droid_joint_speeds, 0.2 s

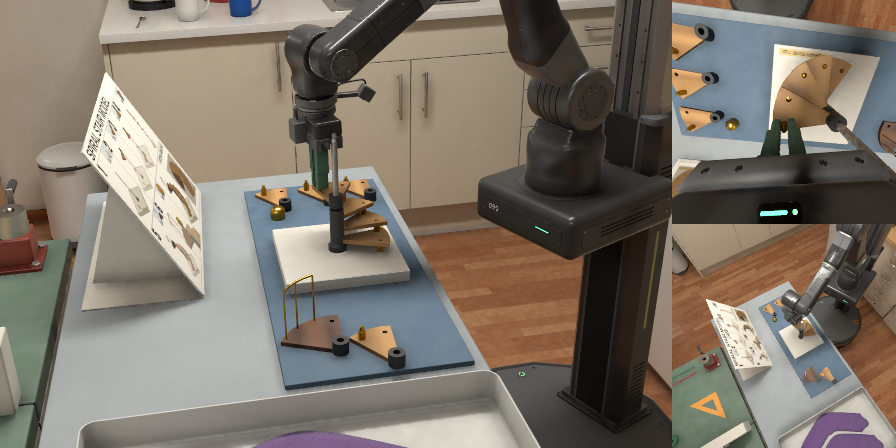R joints 4 37 84 0 60 9, 557 -99 990, 0 0 -100, 22 98 0, 10. Torso joints 484. Base. Camera 1287 1058 1572, -49 -75 -44, -83 56 -3

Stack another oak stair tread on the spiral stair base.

[-0.01, 0.03, 0.04, 0.00, -0.07, 0.01, 1.00, 0.000, 0.000, 0.000, 0.00]
